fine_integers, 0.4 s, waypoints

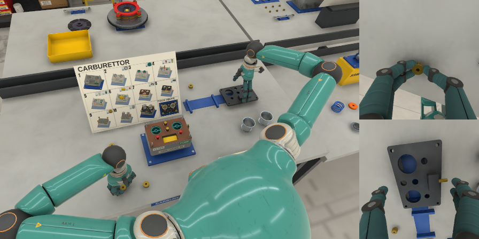R 436 -511 64, 0 2 -100, -92 40 1, 126, tips 0 -75 146, 12 74 146, -12 74 147. L 346 204 19, -1 1 -100, 7 -100 -1, 13, tips 0 15 145, 12 -15 146, -12 -15 146. Base. Camera -35 287 932, 45 -40 -80, -60 -80 6
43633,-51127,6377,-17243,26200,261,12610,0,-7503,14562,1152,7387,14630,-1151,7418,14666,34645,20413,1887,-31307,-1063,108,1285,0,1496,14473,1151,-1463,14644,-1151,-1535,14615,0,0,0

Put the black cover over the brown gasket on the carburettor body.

43597,-51301,4670,-17874,25783,157,12610,0,-7466,14573,1152,7380,14637,-1151,7366,14673,34640,20406,1900,-31307,-1062,109,0,0,227,13950,1152,-355,14238,-1152,-546,14281,0,-5,0
